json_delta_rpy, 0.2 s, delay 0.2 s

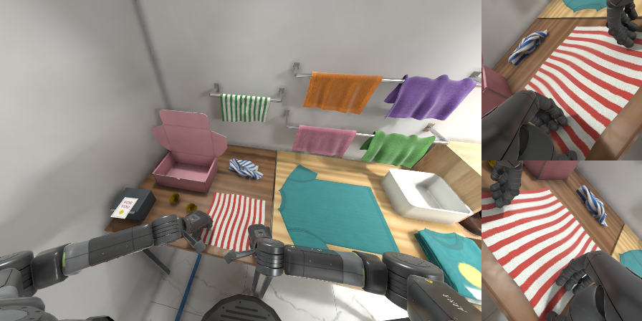R 328 -1 778, -1 -1 -100, 97 25 -2, 38, tips 15 20 124, 21 73 125, 4 73 125, -13 74 122, -27 76 109. L 345 199 778, -2 1 -100, -93 37 2, 38, tips 15 -20 124, 21 -73 125, 2 -74 126, -13 -74 121, -28 -75 109. Base. Head 8 42. Camera 80 13 1435, 72 10 -68, 14 -99 0

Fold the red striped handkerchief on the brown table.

{"right": {"position": {"x": -0.8, "y": -0.3, "z": -2.3}}, "left": {"position": {"x": -0.9, "y": -0.3, "z": -3.2}, "middle": {"middle_x": 1.2, "middle_y": 0.1, "middle_z": -1.0}}}
